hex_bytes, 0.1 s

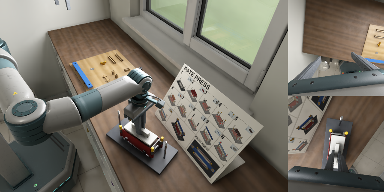R -14 691 539, 1 100 -1, -63 0 -78, 13. L -558 503 1463, 0 100 0, 76 0 -65, 128. Base. Camera 795, 0 68 73, 100 0 0

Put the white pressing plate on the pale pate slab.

8007FD81A800800800FFF800800800800800800000800800800
